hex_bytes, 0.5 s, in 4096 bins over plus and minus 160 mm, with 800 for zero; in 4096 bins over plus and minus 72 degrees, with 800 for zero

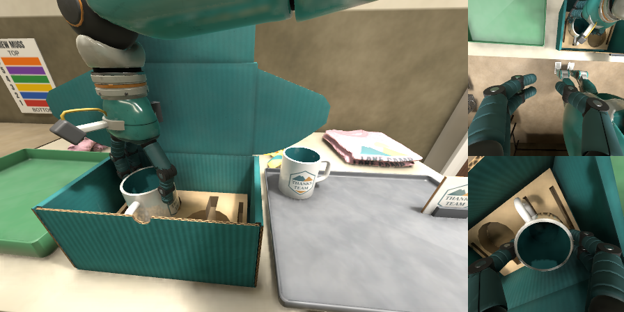R -146 190 246, -1 100 -1, -83 0 56, 72, tips 0 -48 145, 12 41 147, -12 40 146. L -291 -67 119, 0 100 0, 100 0 -9, 29, tips 0 24 145, 12 -23 146, -12 -23 146. Base. Head 6 29. Camera 279, 0 48 88, 100 0 0

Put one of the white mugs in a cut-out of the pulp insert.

8008008008008008005178007438018008CB8078008DB804800800800800800800C38800800800800800800800800800800800800800800
